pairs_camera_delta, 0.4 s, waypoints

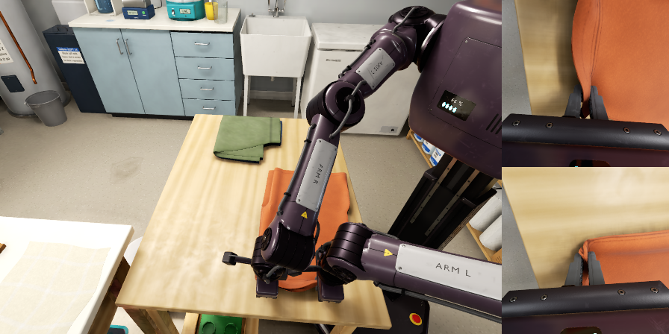R 39 295 695, 1 58 82, 7 -81 58, 8. L 178 301 689, 0 58 82, 7 -81 58, 11. Base. Camera 1505, 1 -74 -68

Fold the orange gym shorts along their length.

R: position x=-1 y=-1 z=+4 rotation rx=+0.0 ry=+0.1 rz=+0.2 grip=-3 | L: position x=+1 y=+1 z=+1 rotation rx=+0.1 ry=+0.0 rz=+0.0 grip=-6 | base forward=+0 left=+0 turn_left=+0.0
